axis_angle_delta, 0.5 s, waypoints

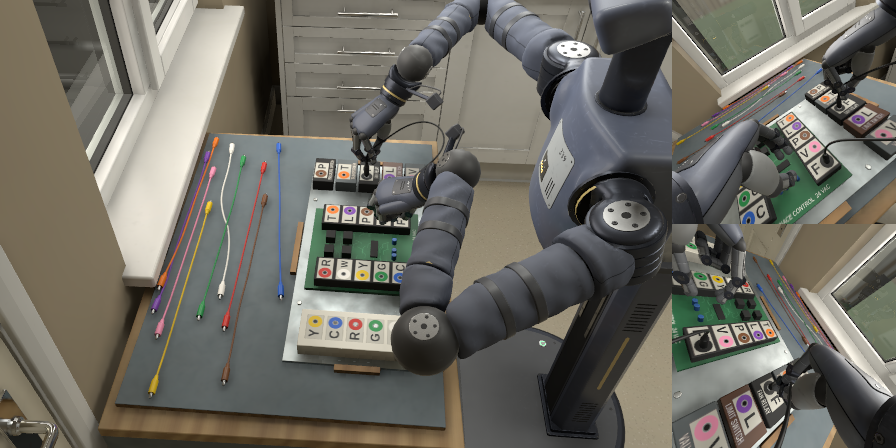R 446 -186 95, 0 0 -100, 83 56 0, 0, tips 13 45 123, 23 45 124, 6 52 127, -10 42 59, -21 41 53. L 391 -5 108, -5 -25 -97, -98 19 0, 22, tips 15 -28 125, 24 -66 125, 6 -66 125, -10 -40 66, -21 -40 59. Base. Camera 445 889 977, 5 -70 -71, -100 -8 1

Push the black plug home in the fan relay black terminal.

right position: 0.0 0.0 0.5; rotation: -0.61 0.68 0.40 0.1; gripper: 1.8; thumb: 0.2 -1.5 0.1; index: 0.2 1.9 0.3; middle: 0.0 1.1 -0.2; ring: 0.0 -0.2 0.7; little: 0.1 -0.2 0.5
left position: 0.0 0.0 0.0; gripper: 2.3; thumb: 0.0 0.0 -0.1; index: 0.0 0.0 0.0; middle: 0.0 0.0 0.0; ring: 0.0 0.1 0.0; little: 0.0 0.0 0.0
base: 0.0 0.0 0.0
